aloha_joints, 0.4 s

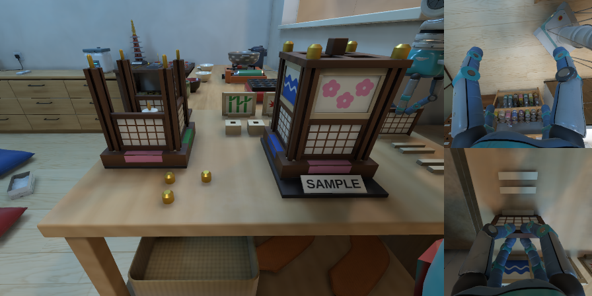R joints 70 122 -108 97 113 -55 -27, 214 -685 75, 0 0 -100, 100 8 0, 15, tips 0 -15 124, 14 0 124, 0 14 123, -13 0 124. L joints 112 100 -82 117 -61 103 -48, 338 393 332, 0 0 -100, 0 -100 0, 126, tips 0 73 123, 73 0 123, 0 -73 123, -73 0 123. Torso joints 392. Base. Head -41 30. Camera 145 -59 229, 66 -57 -50, -65 -76 0
[1.956, 1.753, -1.429, 2.035, -1.063, 1.791, -0.843, 1.00, 0.000, 0.073, 0.123, 0.073, 0.000, 0.123, 0.000, -0.073, 0.123, -0.073, 0.000, 0.123, 1.220, 2.135, -1.879, 1.692, 1.967, -0.957, -0.464, 0.12, 0.000, -0.015, 0.124, 0.014, 0.000, 0.124, 0.000, 0.014, 0.123, -0.013, 0.000, 0.124, 0.392, 0.000, 0.000, 0.000, -0.711, 0.522]

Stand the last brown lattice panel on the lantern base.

[1.956, 1.753, -1.429, 2.035, -1.063, 1.791, -0.843, 1.00, 0.000, 0.073, 0.123, 0.073, 0.000, 0.123, 0.000, -0.073, 0.123, -0.073, 0.000, 0.123, 1.231, 2.169, -1.827, 1.700, 1.961, -1.024, -0.461, 0.00, 0.000, 0.003, 0.111, -0.014, 0.000, 0.103, 0.000, -0.013, 0.104, 0.014, 0.000, 0.104, 0.392, 0.000, 0.000, 0.000, -0.710, 0.522]
